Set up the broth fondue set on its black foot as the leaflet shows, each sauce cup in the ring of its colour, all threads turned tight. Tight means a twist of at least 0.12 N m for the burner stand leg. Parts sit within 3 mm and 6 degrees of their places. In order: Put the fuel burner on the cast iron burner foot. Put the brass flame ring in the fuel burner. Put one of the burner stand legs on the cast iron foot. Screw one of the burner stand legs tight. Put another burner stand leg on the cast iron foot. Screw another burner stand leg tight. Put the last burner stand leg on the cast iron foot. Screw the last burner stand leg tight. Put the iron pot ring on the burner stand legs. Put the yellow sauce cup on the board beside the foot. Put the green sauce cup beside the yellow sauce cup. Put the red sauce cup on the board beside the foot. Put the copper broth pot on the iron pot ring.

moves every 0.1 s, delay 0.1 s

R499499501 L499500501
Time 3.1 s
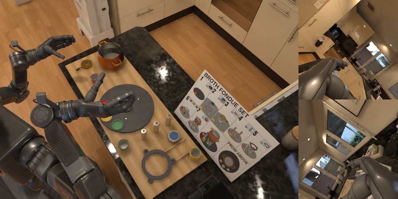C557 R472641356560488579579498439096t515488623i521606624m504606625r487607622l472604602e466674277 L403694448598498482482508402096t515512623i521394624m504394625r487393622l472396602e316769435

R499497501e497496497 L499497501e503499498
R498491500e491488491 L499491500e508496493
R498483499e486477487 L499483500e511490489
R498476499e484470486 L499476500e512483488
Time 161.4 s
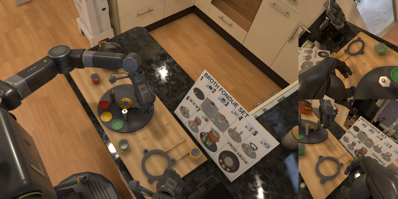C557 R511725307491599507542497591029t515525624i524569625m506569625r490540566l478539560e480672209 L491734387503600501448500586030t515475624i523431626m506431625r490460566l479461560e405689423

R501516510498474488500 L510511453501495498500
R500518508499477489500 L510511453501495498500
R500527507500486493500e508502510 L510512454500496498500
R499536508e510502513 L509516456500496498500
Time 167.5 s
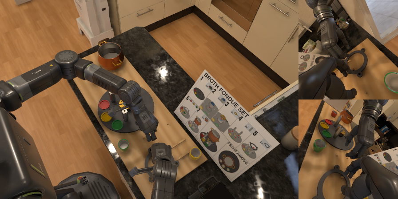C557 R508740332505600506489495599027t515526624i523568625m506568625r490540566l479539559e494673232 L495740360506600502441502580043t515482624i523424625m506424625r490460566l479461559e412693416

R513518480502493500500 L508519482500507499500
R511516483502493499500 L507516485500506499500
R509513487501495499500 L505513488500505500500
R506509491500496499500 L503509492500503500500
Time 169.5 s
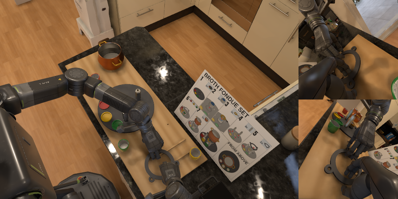C557 R516759322504600509477492597026t515527624i523567625m506567625r490540566l479539559e493683230 L500759350507600501451502587042t515482624i523425625m506425625r490460566l479461559e418703405

Rt501503500i500499500m500498500 Lt500495500i500504500m500505500
Rt501508498i500498499m500497498r500500498l500500498 Lt500496500i500499500m500505500
Rt502510496i499498498m500496497r500500497 Lt499500500i500501500m500501500
Rt502512496m500494497r500500497l501500497 Lt500495499i500505499m500502499l500500499
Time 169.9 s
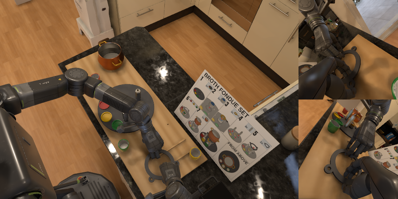C557 R516759322504600509477492597015t515533624i523562625m506563625r490540564l479539558e493683230 L500759350507600501451502587035t515478624i524427625m506430626r490460566l479461559e418703405

Rt501512497i500495499m500493498r500500497 Lt501491498i500507499m500504498r500500497l500500497
Rt501510497m499492497r500500497l501501498 Li500505499l501500497
Rr500500497l500500498 Lt501490498i499505499m500504499r500500497
Rt502511497i499496499m499491497r500500497l500500498 Lt500489498i499506499m500505499r500500497l501499498
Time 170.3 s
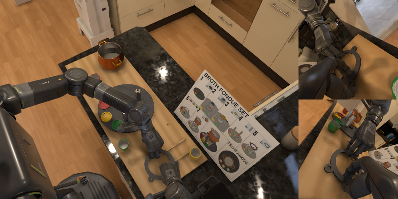C557 R515759322504600509477492597012t515534624i524560624m506563625r490540560l479540555e493683230 L500759350507600501451502587032t516477624i523429625m506430625r490460562l479461556e418703405

Rl500500498 Lt500488498i499507499m500506499l500500498
Rr500501497l500501498 Lt500490498i500506499m500505499r500500497l500500498
Lt500489498i500507499m500506498r500500497l500500498
Lt500487497l500499498
R499500500500500500500r500501499l500501498 Lr500499498l500499498
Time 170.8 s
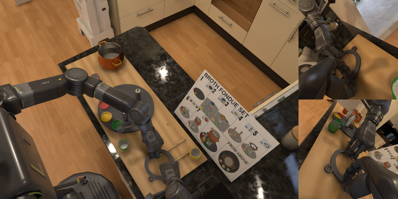C557 R515759322504600509477492597012t515534624i523559624m506563625r490541557l479540553e493683230 L500759350507600501451502587032t516477624i524430625m506431625r490460559l479460553e418703405

Lr500499498
Ll500499499
Rr499501499
Lr499499499l500499499
hold
R499499500
R499498500 L499497500r500498499
R499497500 L499496500
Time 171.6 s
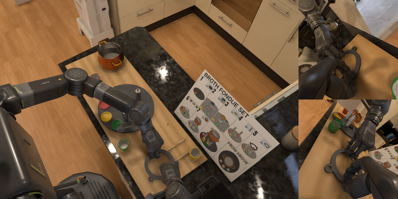C557 R515759322504600509477492597012t515534624i523559624m506563625r490542556l478541551e493683229 L500759350507600501451502587031t516476624i524430625m507431625r490458556l478458551e418703405

R499495501 L498494501
R499492501 L498493501
R499490501 L498491501
R499491500 L498492500
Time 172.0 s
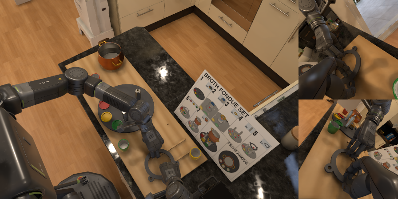C557 R515757322504600509476492597012t515534624i523559624m506563625r490542556l478541551e493682229 L500757350507600501451502587031t516476624i524430625m507430625r490457556l478458551e418702406

R499493500 L498493500
R499495500 L498495500
hold
hold
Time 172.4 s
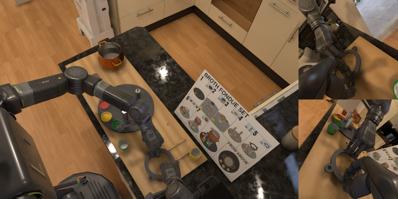C557 R515756322504600509477492597012t515534624i523559624m506563625r490542556l478541551e493682229 L500756350507600501451502587031t516476624i524429626m507430625r490457556l478458551e418702406

hold
R499491501 L498492501e503493501
R498483501 L498484500
R498474500 L498474500
R498468501 L497468501
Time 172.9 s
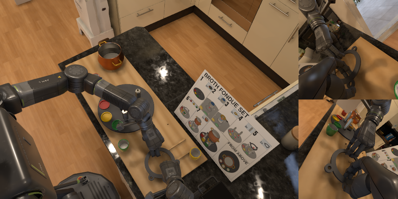C557 R515752322504600509477492597012t515534624i523559624m506563625r490542556l478541551e492680227 L500752350507600501451502587031t516476624i524430626m507430625r490457556l478458551e418698408

R496463506500500500500e500485499 L495462506e501491503
R492461513500499500500 L490461512500499501500e495479513
R488468524500496500500 L484469521499496501500
R484477532499493500500 L478478529499494500500
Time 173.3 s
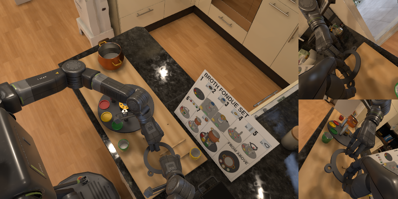C557 R514738325504599510475492597012t515534624i523559624m506563625r490542556l478541551e493675229 L498737353507600502449502586031t516476624i524429626m507430625r490457556l478458551e415691413

R483484537499492500500e513492532 L475485533499493500500
R482489539499492501500e513492536 L474489534499492501500
R482491539499492501500e512494539 L474492533499492501500
R482492539499492500500e510496539 L474492532499492501500
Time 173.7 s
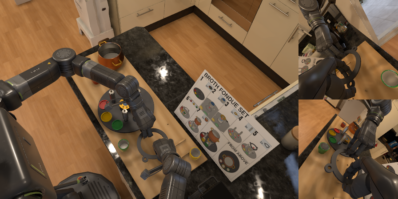C557 R507732340502600508464493593012t515534624i523559624m506563625r490542556l478541551e498672243 L488732367506600501440503580031t516476624i524430626m507430625r490457556l478458551e403689424

R482491539500492500500e508497539 L474492533499492501500
R482490540500492500500 L474491533499492501500
R481491540500492500500t500511497r500501500 L474492533499492501500
R481492540499492501500 L474492533499492501500e466494515
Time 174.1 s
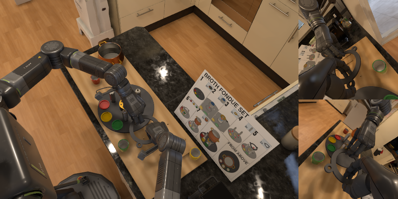C557 R500729356500600507453494588012t515534624i523559624m506563625r490542556l478541551e501671259 L478729380505600500431503572031t516476624i524430626m507430625r490457556l478458551e389688432

R481492540499492501500t501512497i500495499 L474492533499492501500e466494513
R482491539500492500500 L475491532499492501500e466495511
R482491539500492500500 L475492532499492501500e467496509
R482491539500492500500 L475491531500492500500e466494508
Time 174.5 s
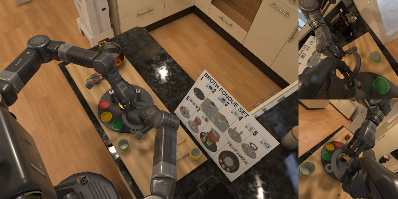C557 R492726373498600506443494582012t515533624i523559625m506562625r490543556l478541551e500671278 L468727394504600499423504563031t516476624i524429626m507430625r490457556l478458551e374685437

R481492539499492500500 L475491531500492500500e467494506
R481491538500492500500 L476491531499492501500
R482492539500492500500 L476492531499492501500
R483495537500492500500t501513496i499495498e480504549 L478495530500493501500
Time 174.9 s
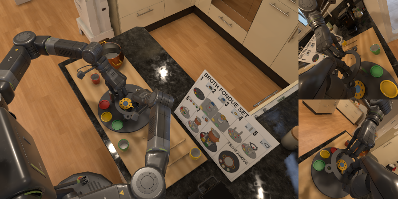C557 R485723389497600505434495575012t515533624i524559625m506562625r490543556l478541551e495672297 L458724407503600498416504554031t516476624i524429626m507430625r490457556l478458551e360683439

R485504530500494500500e479506541 L482504524500494500500e476500500
R489513521500497500500e483510529 L487513517e482504500
R494519509500499500500e491512517 L492519507500499501500
R499511502 L498511502e498505499
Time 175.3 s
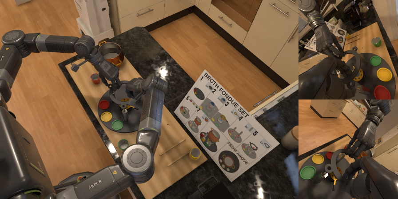C557 R479727401496600503429495570012t514533624i523558624m506562625r490543556l478541551e488676309 L451727417503600498412504547031t516476624i524430626m507431625r490457556l478458551e353683439

R501506498 L500507498500500500500e500507499
Le499505500
hold
hold
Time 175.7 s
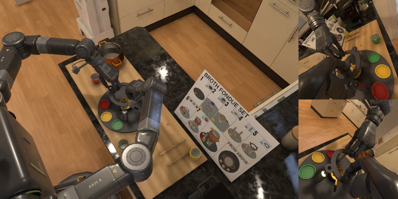C557 R479730401497600504428495570012t514533624i523558624m506562625r490543556l478541551e488677309 L451730417503600498412503547031t516476624i524429626m507430625r490457556l478458551e352685439

R499498499500500500500
hold
hold
R502499497501499499500 L501500496501499499500
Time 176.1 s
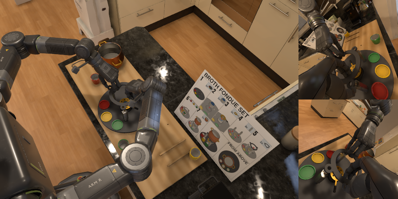C557 R479730402497600504428495570012t514533624i523558624m506562625r490543556l478541551e488677309 L451730417503600498412504547031t516476624i524429626m507430625r490457556l478458551e352685439

R503500496501498498500 L502501494501499498500
L501501495
R500500498 L500501497
R500503499 L499503498500500500500
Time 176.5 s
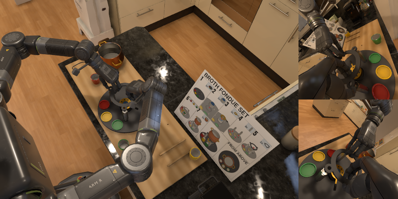C557 R480730401498600504427496568012t514533624i523558624m506562625r490543556l478541551e488677309 L451731416504600499411505546031t516476624i524429626m507431625r490457556l478458551e352685439

R500506499 L499506498
R500507498 L500507498
R500507498 L500507498
R500507498t502513496 L499507498
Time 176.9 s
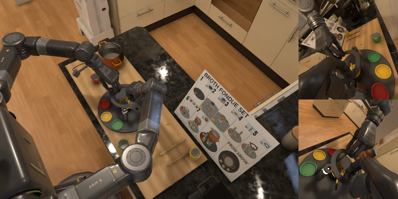C557 R480733401498600504427496568012t514533624i523558624m506562625r490543556l478541551e488679309 L452734416504600499411504546031t516476624i524429626m507431625r490457556l478458551e352686438

R499506498 L499506499
R499503498 L499503499
R500500499t502510497i499496499m500494498 L500501499500500499500t499491498i499506499m500504499
Rt500503499i500499499m500498499 L500499498t500497500i500502500m500501500
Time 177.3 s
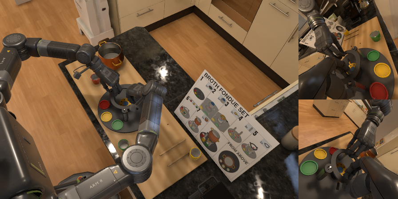C557 R480736401498600504427496568012t515533624i523558624m506562625r490543556l478541551e488680309 L451737416504600499411505546031t516476624i524430626m507430625r490457556l478458551e352687438

Rt500499500i500501500m500501500 Lt500501500i500499500m500499500
Rt500499500i500501500m500501500 Lt500501500i500498500m500499500
Rt500498500i500502500m500502500 Lt500502500i500498500m500498500
Rt500498500i500503500m500502500 Lt500502500i500498500m500497500
